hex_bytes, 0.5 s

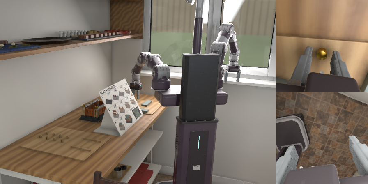R 748 482 2213, 0 100 0, 98 0 17, 94. L -7 682 2379, 0 100 0, 90 0 -44, 36. Base. Camera 717, 1 26 97, 100 -2 0

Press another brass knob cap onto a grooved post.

8008008008008008000007FF8058698008008009F1800800800
